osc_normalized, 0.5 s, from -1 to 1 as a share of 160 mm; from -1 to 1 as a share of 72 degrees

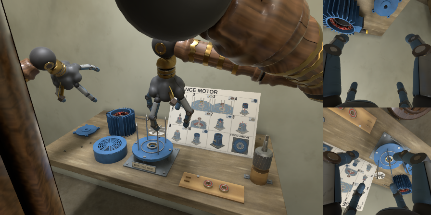R 509 -73 241, 25 8 -96, 22 96 14, 131, tips 0 -79 179, 71 0 179, 0 72 179, -68 0 179. L 579 412 303, 78 27 -57, -61 54 -58, 195, tips 0 110 179, 110 0 179, 0 -110 179, -110 0 179. Base. Camera -138 -316 569, 85 35 -39, 37 -93 -2

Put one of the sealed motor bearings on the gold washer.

[-0.120, -0.370, -0.034, 0.045, -0.015, -0.131, 0.07, 0.000, 0.105, 0.000, -0.115, 0.000, 0.001, 0.000, -0.120, 0.000, 0.111, 0.000, 0.001, 0.000, -0.002, 0.001, 0.000, 0.000, 0.000, -1.00, 0.000, 0.000, 0.000, 0.000, 0.000, 0.000, 0.000, 0.000, 0.000, 0.000, 0.000, 0.000, 0.000, 0.000, 0.000]
